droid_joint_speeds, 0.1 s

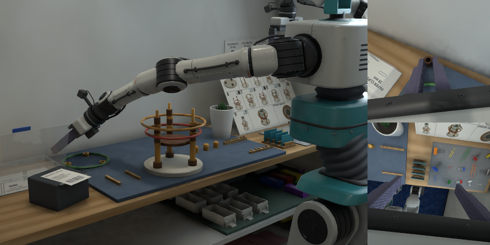R joints 117 46 -94 100 -69 102 -124, 435 -220 304, 0 0 -100, 0 -100 0, 128. L joints 78 38 -113 36 -123 31 -109, 733 568 46, 62 45 -64, 59 -81 0, 19. Torso joints 388. Base. Camera -804 1261 552, 75 -61 -25, -63 -78 0

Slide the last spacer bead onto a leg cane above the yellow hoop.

[0.00, 0.00, 0.00, 0.00, 0.00, 0.00, 0.00, 0.00, 0.36, -0.06, -0.01, 0.34, -0.18, 0.78, 0.47, 1.00, 0.000, 0.000, 0.000, 0.00]
